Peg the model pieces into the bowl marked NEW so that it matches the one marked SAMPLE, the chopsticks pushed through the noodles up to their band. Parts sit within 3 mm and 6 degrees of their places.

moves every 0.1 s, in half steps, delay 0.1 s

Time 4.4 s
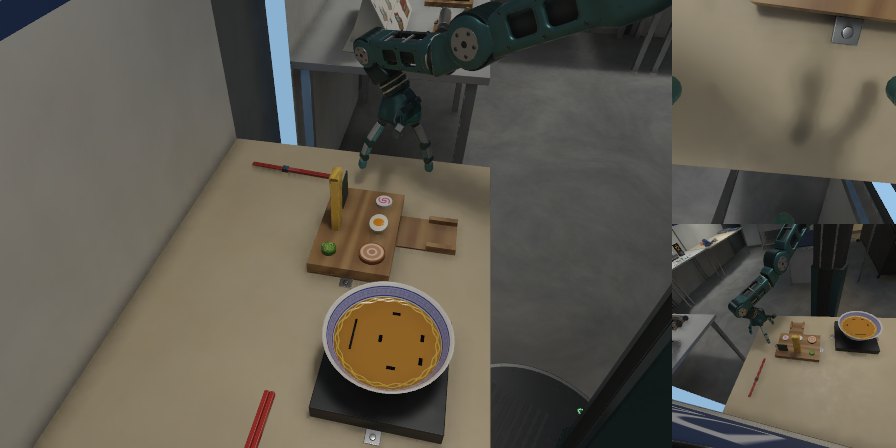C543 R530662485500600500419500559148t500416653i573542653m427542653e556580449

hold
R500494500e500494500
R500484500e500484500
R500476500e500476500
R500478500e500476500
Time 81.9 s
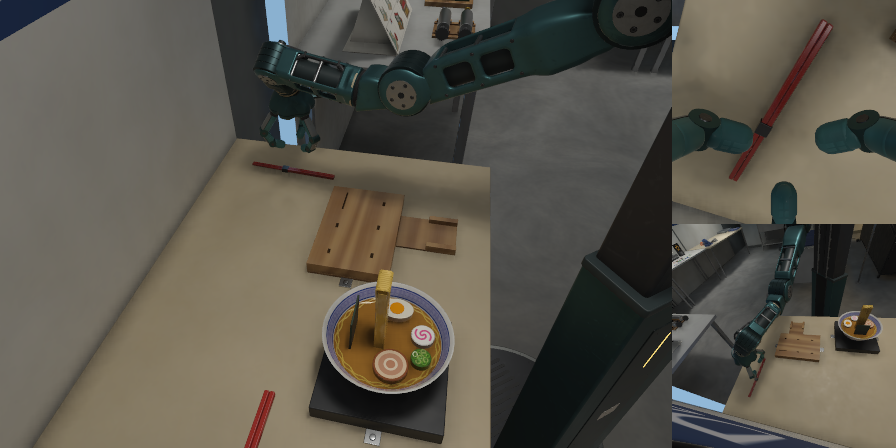C543 R472661490500600499472499404046t500469637i527516637m473516636e528602448

R500544500e502546500
R502548500e500546500
R502544500e500544500
R500538500e500542500
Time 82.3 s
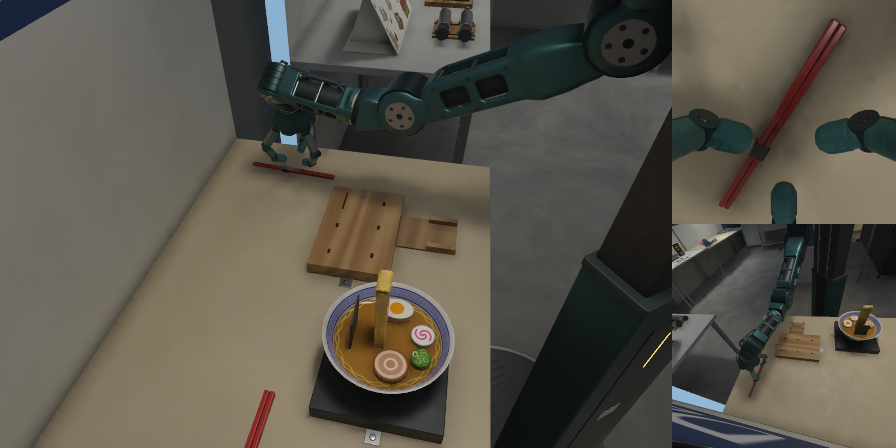C543 R472671490500600499472499404046t500469637i527516637m473516636e528612448

R500530500e500542500
R500520500e500534500
R500510500
hold
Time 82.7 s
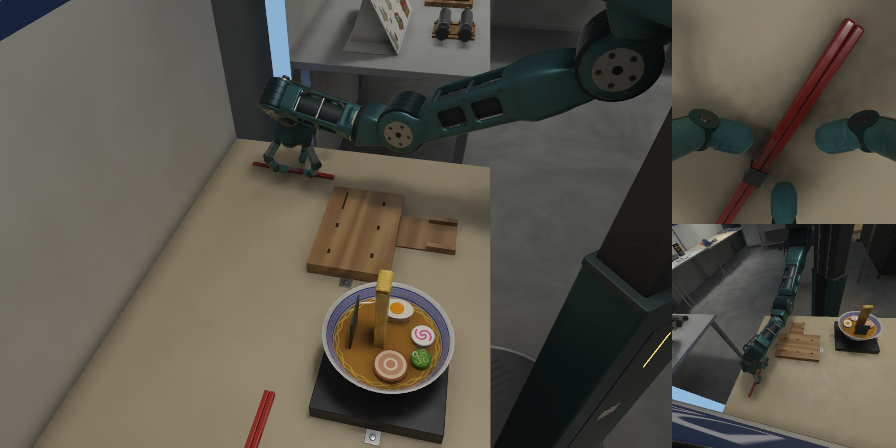C543 R472677490500600499472499404046t500469637i527516637m473516636e528619448

hold
hold
R500508498i498499500m501499500
R500514498502500500500t500504500i496498500m504498500
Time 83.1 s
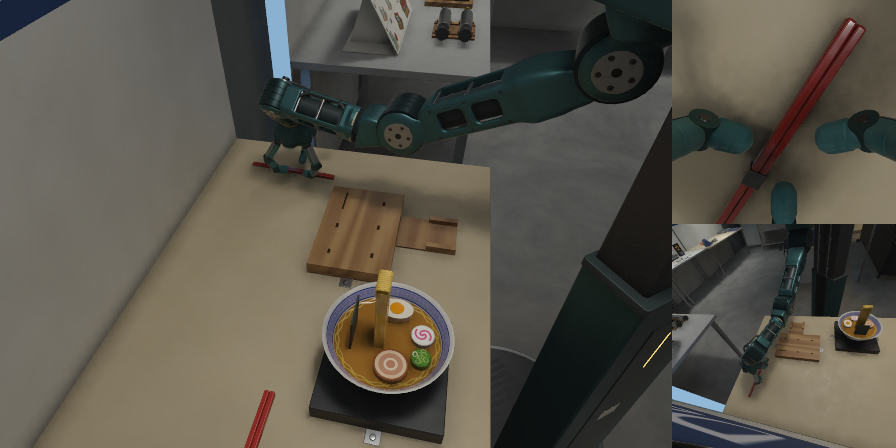C543 R472677490500600500472500404046t500469637i527516637m473516636e528619448

R500514498
R500512500t500504500
R500510500t500502499i497498498m502499499
R500508500t500501500i499500500m501499500
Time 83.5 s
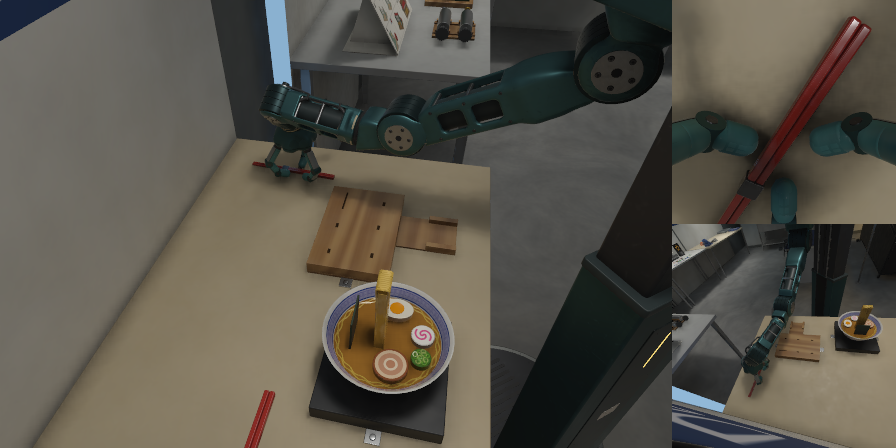C543 R472680490500600500472500404038t500473637i523514636m476514636e528619447

R500506500t500501499i497499499m502499499
R500506500t500502499i495497498m505497498
Rt500503499i494497498m506497498
Ri497498499m504498499
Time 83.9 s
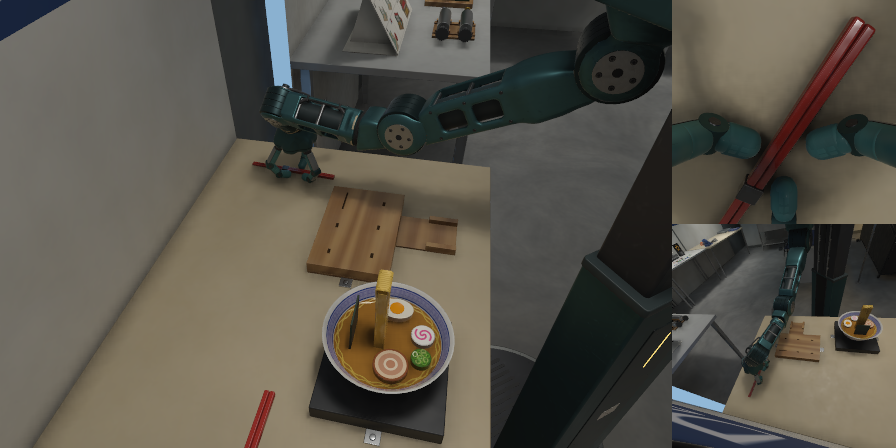C543 R472681490500600501472500404033t500475635i520512635m479512635e528619447

Ri500500501m500500501
Rt500499501i502501501m498501501
Rt500501501i500500501m500500501
Rt500504500i496498499m504498499
Rt500507498i492495496m508495496
R500506500t500507498i492495496m508495496
